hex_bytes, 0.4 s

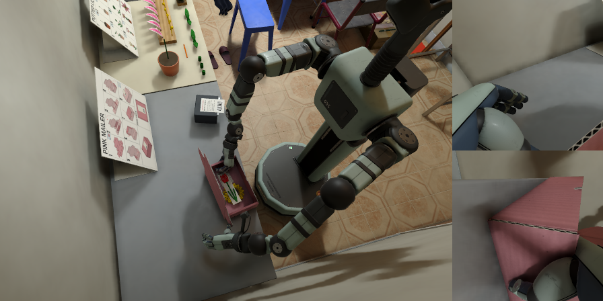R 18 1139 423, -59 78 -20, 35 3 -94, 3, tips 13 27 103, 17 42 105, 6 43 104, -11 43 102. L 7 1010 127, -22 85 48, 92 1 40, 81, tips 12 9 103, 17 -88 104, 3 -89 105, -11 -89 102. Base. Camera 1161, 4 91 41, 100 -4 0

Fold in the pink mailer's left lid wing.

800800800800800800FFF80C8187F97FA7D87F88027EA806800800800816A1B81E8068557FF3228027A28037FF8578028018457FF801849800800800800
